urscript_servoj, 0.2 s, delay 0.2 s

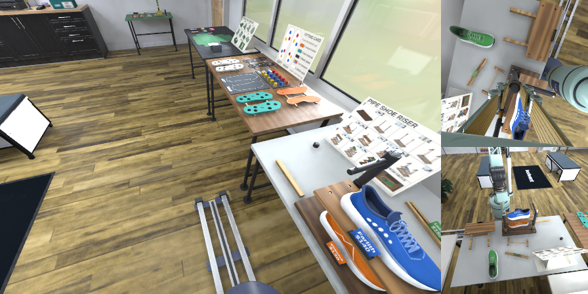R joints 30 1 127 0 51 -95, 424 -231 385, 1 -1 -100, -90 43 -1, 31. Torso joints 23. Base. Head 37 48. Camera 43 258 731, 53 41 -74, 61 -80 0
servoj([0.5286, 0.0202, 2.2213, -0.0025, 0.8931, -1.6556])
rq_move(210)
set_torso([0.023])
set_base([0.000, 0.000, 0.0000])
set_head([0.6509, 0.8363])

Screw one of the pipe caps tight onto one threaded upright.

servoj([0.5329, 0.0206, 2.2214, 0.0041, 0.8909, -0.9830])
rq_move(253)
set_base([0.000, 0.000, 0.0001])
set_head([0.6493, 0.8365])
